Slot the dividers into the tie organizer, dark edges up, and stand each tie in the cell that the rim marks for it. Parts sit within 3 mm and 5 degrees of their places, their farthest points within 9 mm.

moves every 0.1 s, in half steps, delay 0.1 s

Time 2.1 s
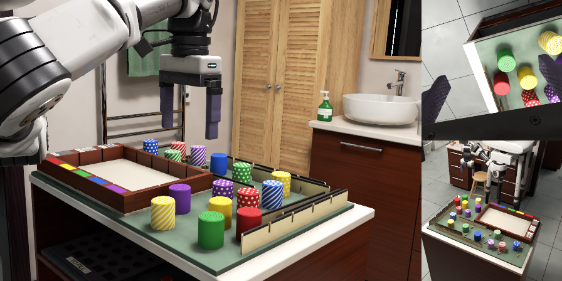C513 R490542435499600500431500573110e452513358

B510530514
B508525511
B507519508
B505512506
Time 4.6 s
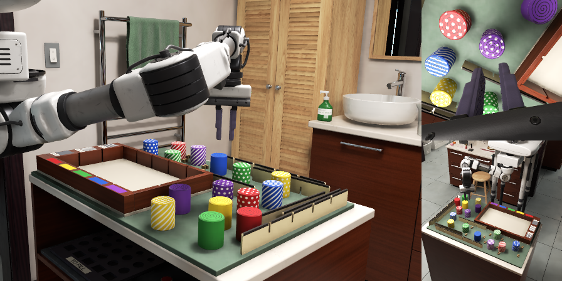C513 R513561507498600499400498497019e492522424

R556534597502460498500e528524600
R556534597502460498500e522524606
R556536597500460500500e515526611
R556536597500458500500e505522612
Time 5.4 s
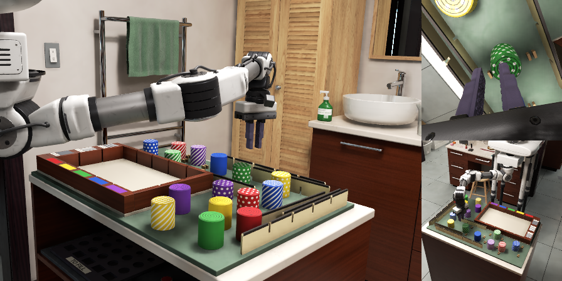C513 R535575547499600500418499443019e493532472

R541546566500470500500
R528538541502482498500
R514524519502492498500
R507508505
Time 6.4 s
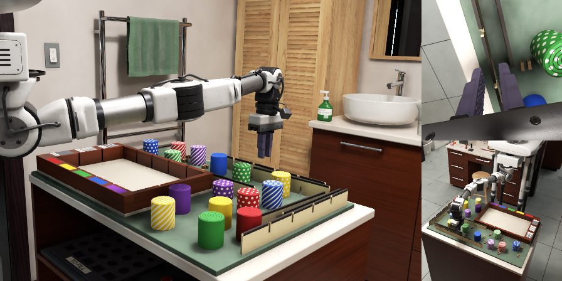C513 R543584560500600500430500429019e487536490

R506536501
R504552502502500500500
R500554500
R500540500
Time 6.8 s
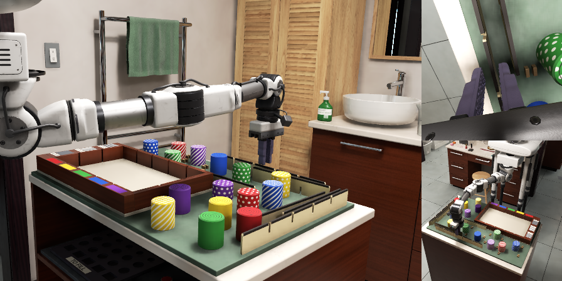C513 R544592561500600501430500429019e488541489

R500524500
hold
R500502500
R498500500500500500481
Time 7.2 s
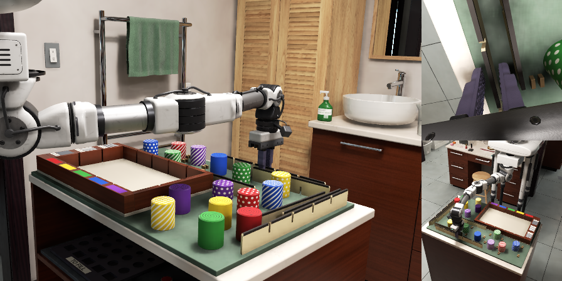C513 R544597560500600501430501429019e488542489

hold
R500500500
hold
hold
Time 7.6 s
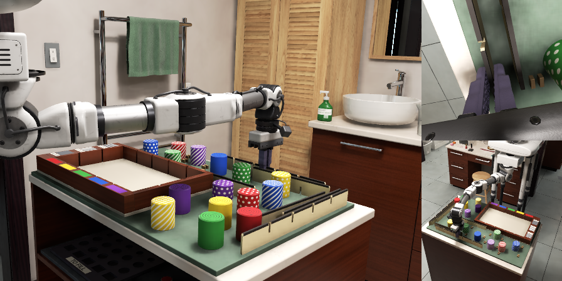C513 R544597560500600501430501429003e488542489

hold
R500496500
R500476500
R498450500
R488420499
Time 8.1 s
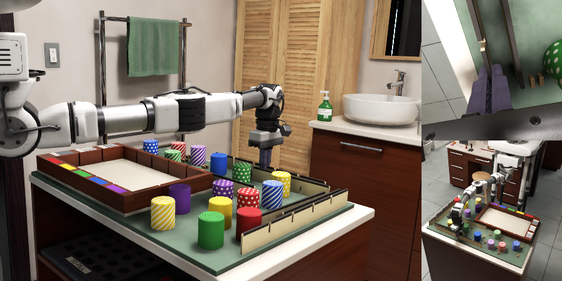C513 R544594561500600501430501429003e488540489

R474402499e502446478
R451402497
R429416493
R407440493
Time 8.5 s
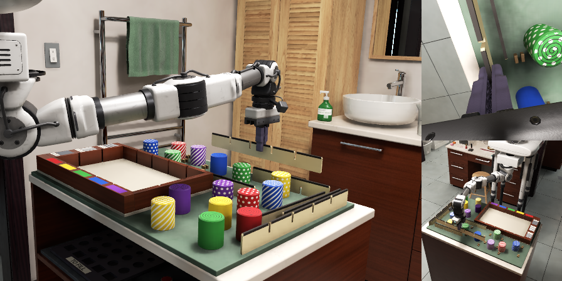C513 R536575560500600501430501429003e490530481

R393462492e516474436
R385480493
R383492493
R383500493
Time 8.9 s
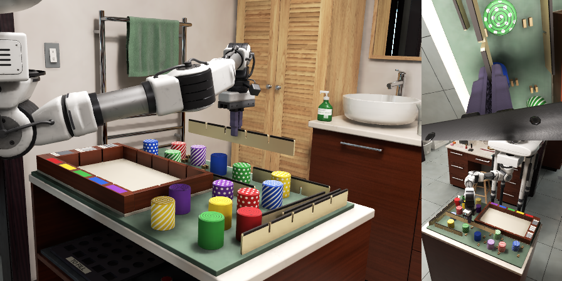C513 R514568558500600501430501429003e493526470

R383502493e505498473
R383502493e502492482
R381500493e499492492
R381500493e498492498
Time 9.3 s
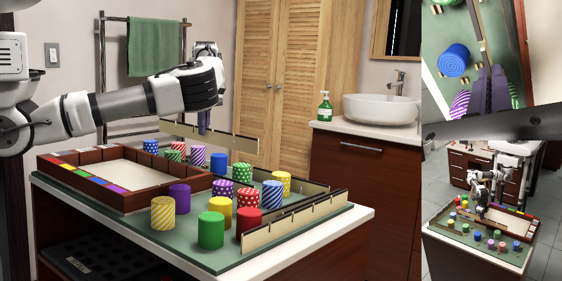C513 R490568556500600500430500429003e494525466

R383500493e497492506
R381504493e495492515
R383514493e496498518
R391532495e496508524
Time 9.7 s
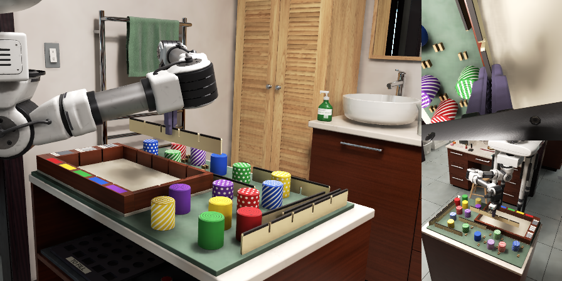C513 R466569553500600500430500429003e493523468

R407550495e498518524
R440560498e502526518
R470554499e503524510
R490534499e502516504
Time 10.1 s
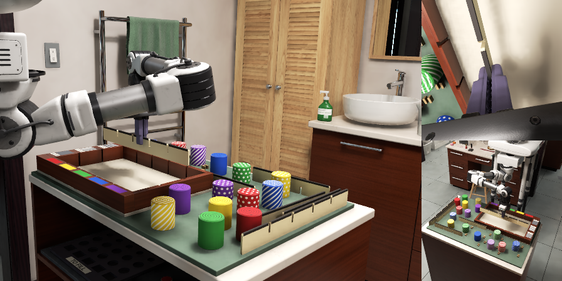C513 R450579552500600500430500429003e493528472

Re502504498
hold
hold
hold
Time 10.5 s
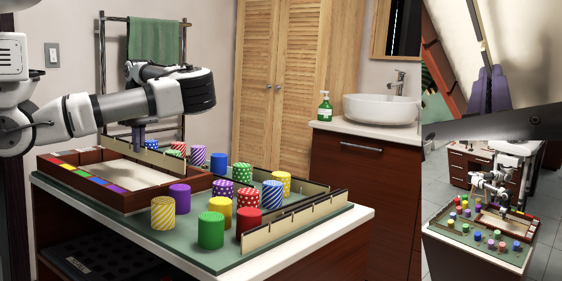C513 R449582552499600500430499429003e493528472

R502506500
R502512498
R502516498498500498500
R502514498
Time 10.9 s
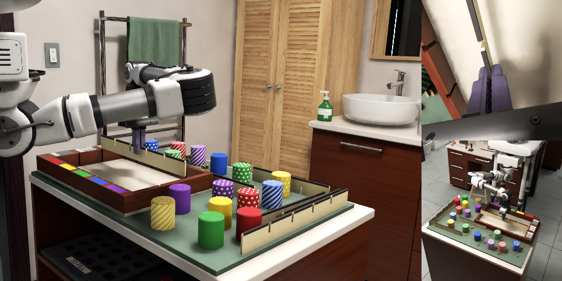C513 R450584552500600499430499429003e493529472

R500514500496500496500
R500514500495500494500
R500516500493500493500
R500516500493500493500
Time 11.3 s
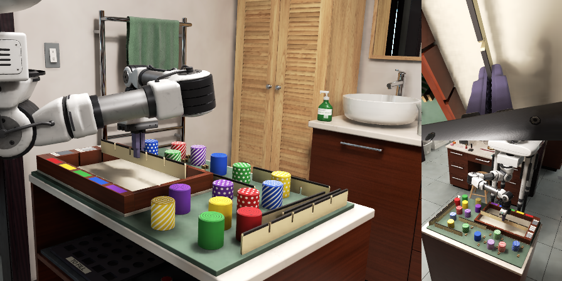C513 R449587552502600497430499429003e492529474

R500512502
R498506502500500500500
R498506502502500504500
R498510502507500505500
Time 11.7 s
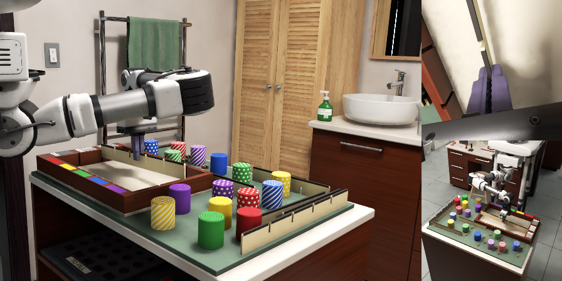C513 R449588552504600495429499429003e492530476

R500514502509500507500
R500518502509500509500
R500520502509500509500
R500522500509500509500e510520475
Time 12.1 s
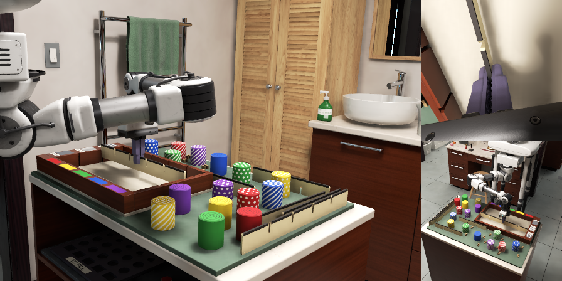C513 R449592552499600500430499429003e494534472

R500520500504500504500
R502516500498500496500
R502516500495500494500
R502516500495500494500
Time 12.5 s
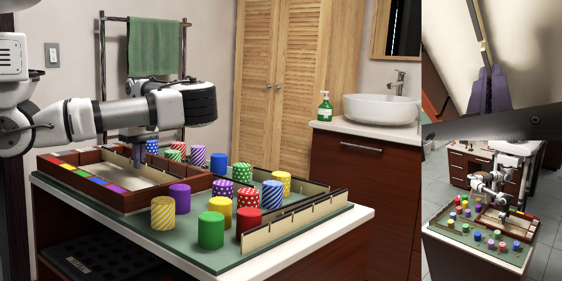C513 R449594552498600501430499429003e494535472

R500512500
hold
hold
R500500500
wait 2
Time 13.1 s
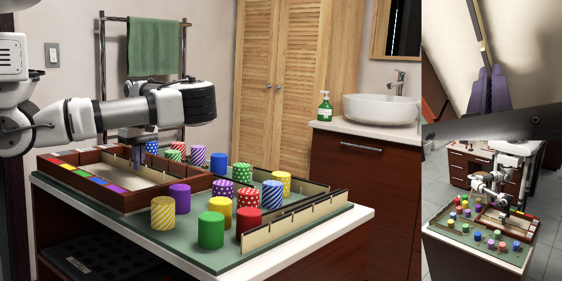C513 R449595552500600500430500429003e494535473

hold
R500500500500500500519
hold
hold
hold
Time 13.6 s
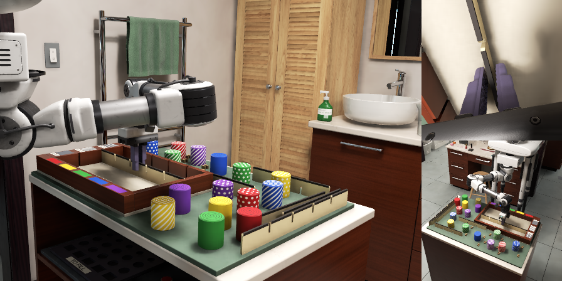C513 R449595552500600500430500429022e494535473

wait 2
R502494500
R502474498
R511452489500506500504
R527432471500514500500
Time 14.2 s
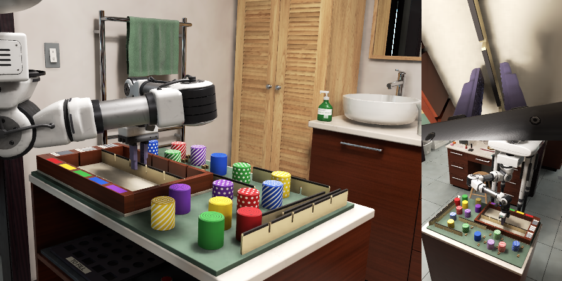C513 R450592551500600500429500429022e494533471

R548428451500524500500e508460433
R564442434500532500500e509468411
R575464422498538500500e508480399
R578484418498540502500e504492395
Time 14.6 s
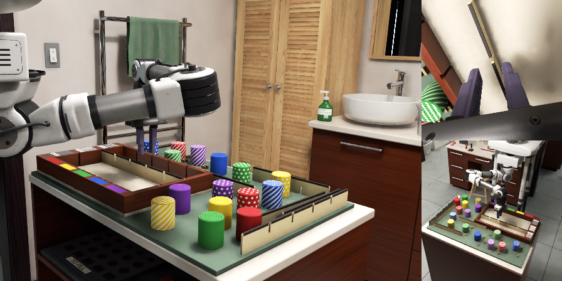C513 R460579541500600500418500443026e496527455

R580494416500540500500e499500390
R580498416500540500500e494504394
R580500416500540500500e486500401
R580502416498540500500e483504405
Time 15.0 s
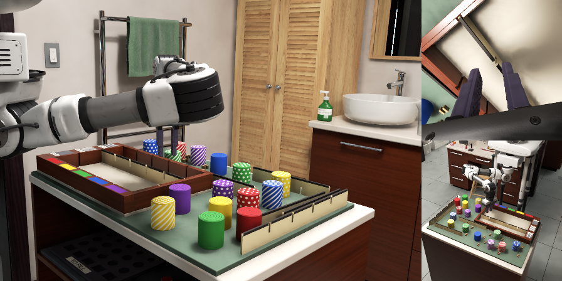C513 R477578524499600500405499469026e495527432

R580502416498540500500e479506410
R580500418500540500500e474502414
R580500418500540500500e470498419
R580500416500540500500
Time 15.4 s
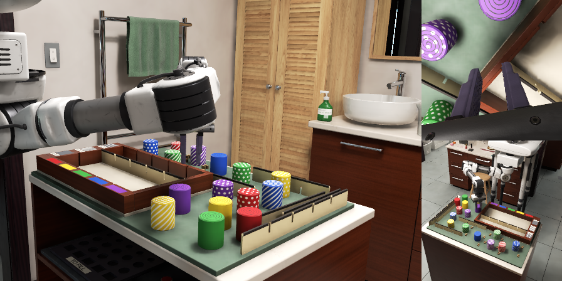C513 R494578507499600500400499498026e490528414

R580500416500540500500
R580500416500540500500e473506446
R580500418498540498500e473500452
R580500416498540498500e474496458
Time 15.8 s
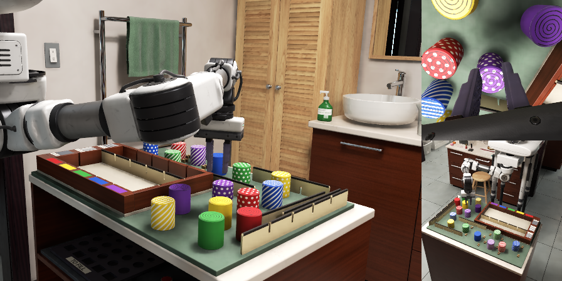C513 R511578490498600501404498526026e484529402

R580502416500540500500e476500464
R580502416500542500500e479504468
R580508418500540500500e486508477
R579520420500540498500e488508481
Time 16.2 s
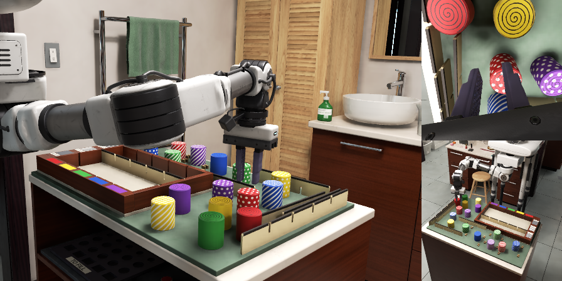C513 R528578473499600501416498553026e480530396

R567532429498534498500
R544542452498522498500
R524540476500512500500
R509524493
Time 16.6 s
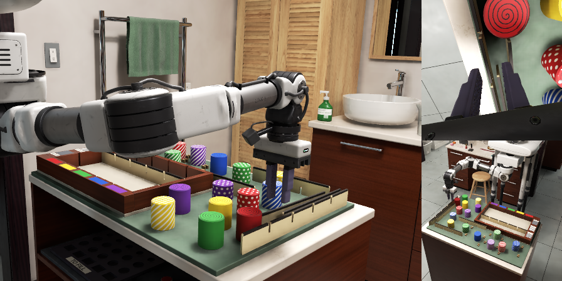C513 R540585461499600501428499570026e479534394

hold
hold
hold
hold
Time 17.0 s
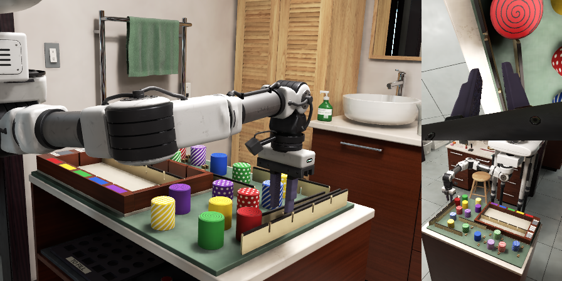C513 R541587460499600501429499571026e479534394

R500512502
R502526504
R502542504e502516500
R502550502e502518500
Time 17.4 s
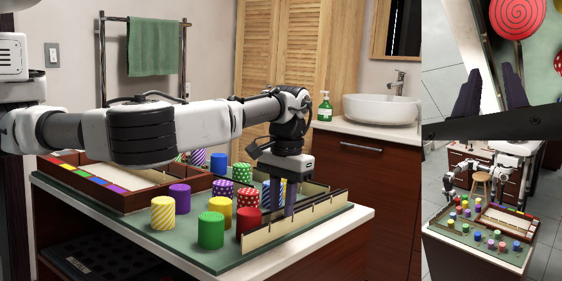C513 R541591461499600501429499571026e480536394

R500544500
R500530502
R500514500
hold
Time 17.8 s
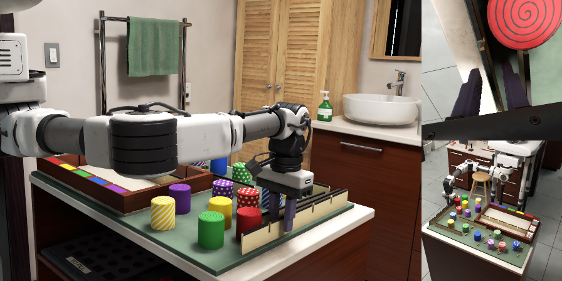C513 R541598461499600501429499571026e480539394

hold
R500500500500500498474
hold
R500500500500500500500
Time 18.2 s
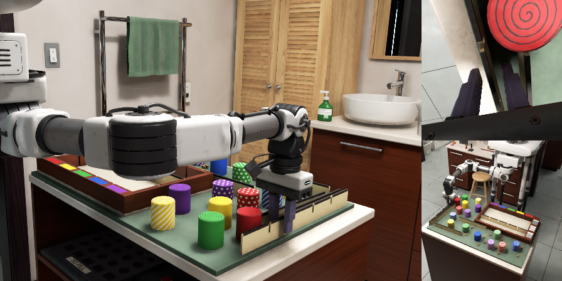C513 R541598461500600501429499571026e480540393

hold
hold
hold
hold
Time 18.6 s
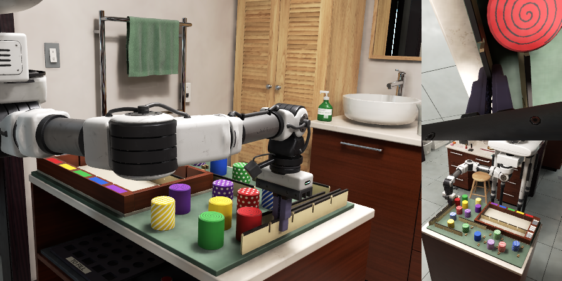C513 R541598461500600501429499571004e480540394

hold
R500496500
R500476500
R500452500
R500420500e496458502
R494398505500496500500e497446506
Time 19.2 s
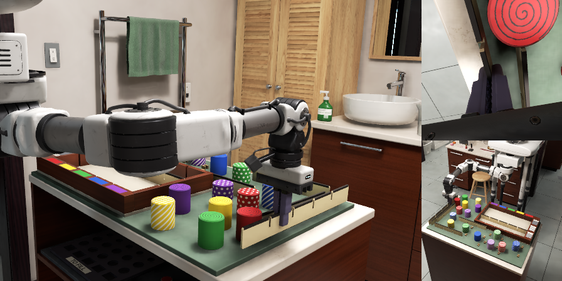C513 R541592461500600501429499571004e479535394

R477398516500488500500e495446507
R455416533500478500500
R436448544500468500500
R425478554500462500500e498490500
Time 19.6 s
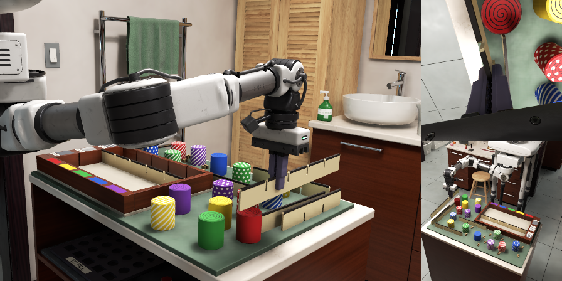C513 R535573465500600501422499562004e478527395

R419496558500460502500e500494502
R419500558500460502500
R419500558500460500500
R419500558500460500500e512502515
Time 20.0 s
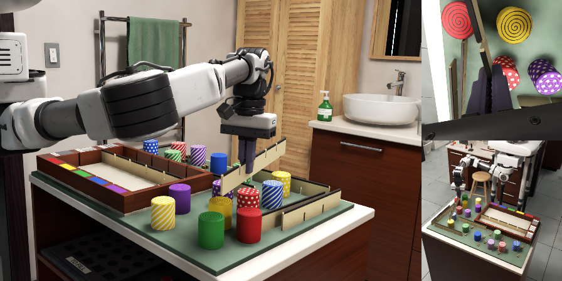C513 R518572476499600500407499537004e479526396

R419500558500460502500e514498521
R419500558500460502500e516496525
R419500558502460500500e519500528
R419500558502460500500e521500534
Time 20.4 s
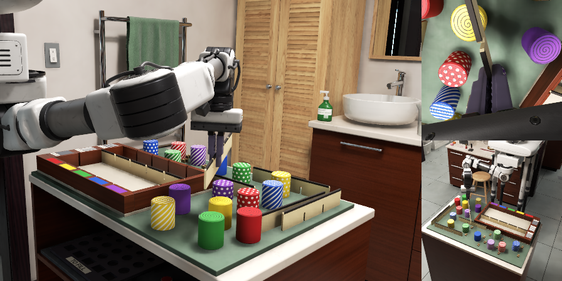C513 R501572488499600500400499509004e482526401

R419500556500460502500e524498540
R419500556500460502500e525494550
R419500558500460500500
R419500558500460500500
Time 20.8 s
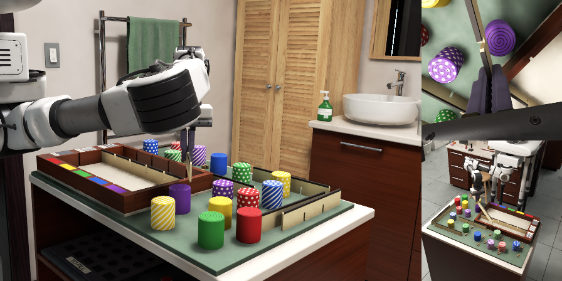C513 R484572499499600500402499480004e487525411

R419500558500460500500
R419500558502460502500e525496570
R419502558502460502500e522494578
R419506556500460502500e520496584
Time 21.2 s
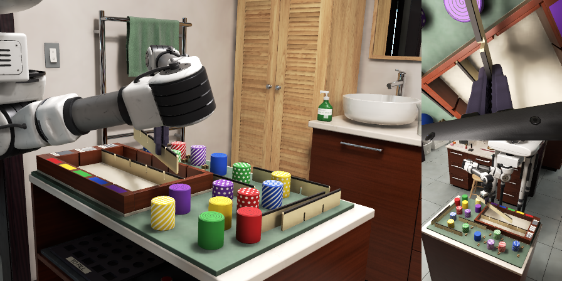C513 R467572511499600500412499453004e493524427

R421524556500462500500e518502587
R427540551500464500500e514508585
R449550535500474500500
R474548519502486502500
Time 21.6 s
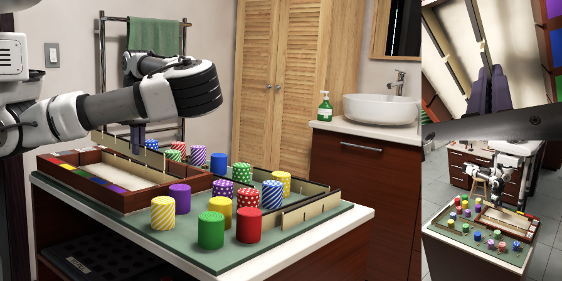C513 R451578521500600499427499431004e495525444

R491530507502496502500
hold
R500500500
hold
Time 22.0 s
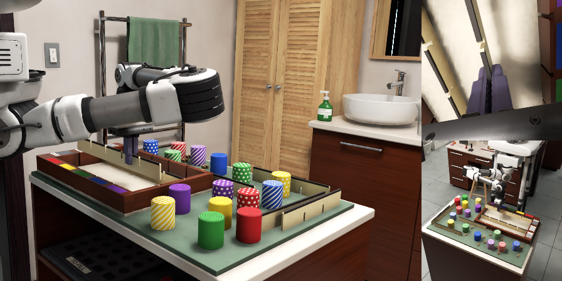C513 R449583523499600500430499429004e496527445

R502502500
R502508500
R502512498498500498500
R502514498
R500510500498500498500
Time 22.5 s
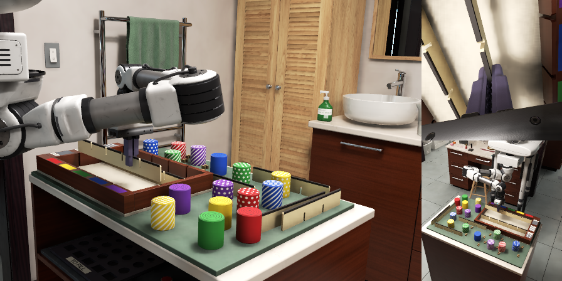C513 R450585523500600499430499429004e496528446

R498508502
R496506504
R498508502
R500510500502500500500
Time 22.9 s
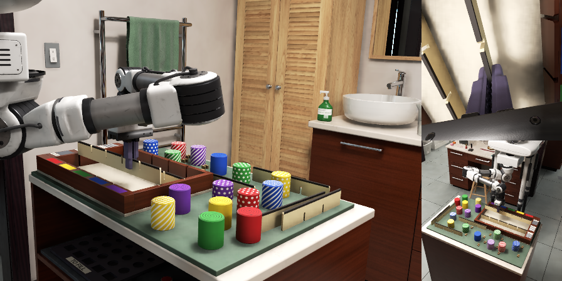C513 R449586523500600499430499429004e496529446

R500512500
R502512500502500502511
hold
R500504500
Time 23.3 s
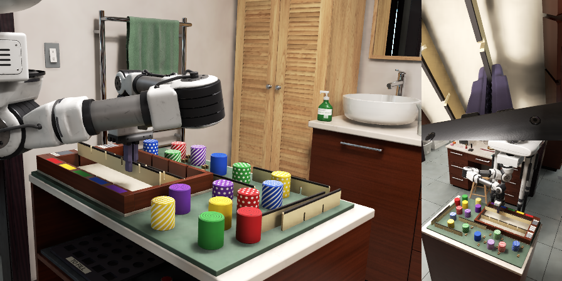C513 R449589523498600500430499429004e497531444

R500502500
R498500502
R487500513e498490522
R473500529e498486544
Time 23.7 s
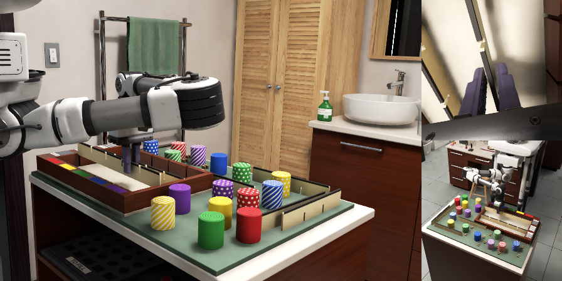C513 R449589523499600500430499429015e497530446

R452498549
R442498560
R445498554498500498500
R460498540
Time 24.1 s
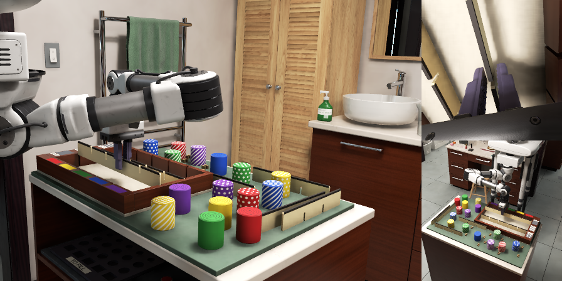C513 R439589533499600500430499429015e495529464

R478498522
hold
hold
R502500500502500500486
